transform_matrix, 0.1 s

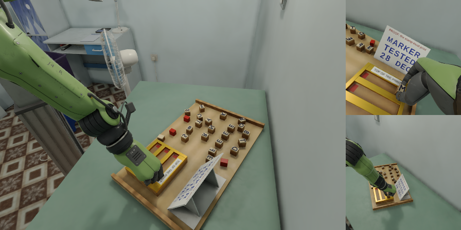R 132 -602 884, 9 16 -98, 31 -94 -13, 8, tips 16 31 124, 16 62 125, 6 45 62, -10 43 56. Base. Camera 46 -919 1361, 37 67 -64, 84 -54 -8
matrix: 0.946 0.312 0.094 0.132 0.294 -0.942 0.163 -0.602 0.140 -0.127 -0.982 0.884; gripper: 0.008; thumb: 0.016 0.031 0.124; index: 0.016 0.062 0.125; middle: 0.006 0.045 0.062; ring: -0.010 0.043 0.056
base: 0.000 0.000 0.000

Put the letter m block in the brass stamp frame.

matrix: 0.945 0.312 0.103 0.132 0.293 -0.942 0.163 -0.605 0.147 -0.124 -0.981 0.883; gripper: 0.000; thumb: 0.018 0.048 0.119; index: 0.018 0.046 0.120; ring: -0.010 0.044 0.056
